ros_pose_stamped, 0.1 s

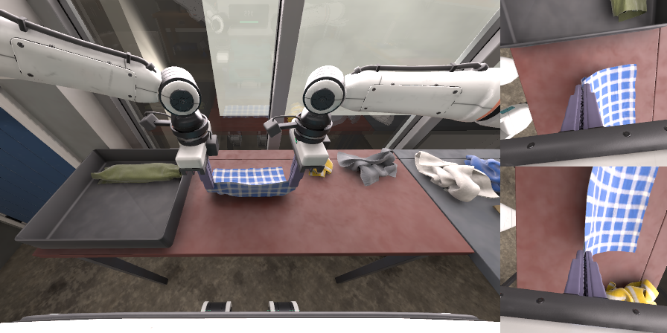R 429 -124 890, 0 0 -100, 100 3 0, 3. L 422 115 891, 0 -1 -100, 100 3 0, 2. Base. Head 0 49. Camera 148 0 1275, 66 0 -75, 0 -100 0
right_pose: {position: {x: 0.4293, y: -0.1242, z: 0.8900}, orientation: {x: -0.698, y: -0.716, z: 0.000, w: 0.000}}
right_gripper: {position: 0.0025}
left_pose: {position: {x: 0.4222, y: 0.1148, z: 0.8911}, orientation: {x: 0.698, y: 0.716, z: -0.002, w: 0.002}}
left_gripper: {position: 0.0024}
base: {forward: 0.0000, left: 0.0000, turn_left: 0.000}
head: {pan: -0.002, tilt: 0.851}

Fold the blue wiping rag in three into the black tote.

right_pose: {position: {x: 0.4333, y: -0.1222, z: 0.9250}, orientation: {x: -0.703, y: -0.711, z: 0.001, w: 0.001}}
right_gripper: {position: 0.0009}
left_pose: {position: {x: 0.4302, y: 0.1177, z: 0.9261}, orientation: {x: 0.703, y: 0.711, z: -0.003, w: 0.000}}
left_gripper: {position: 0.0005}
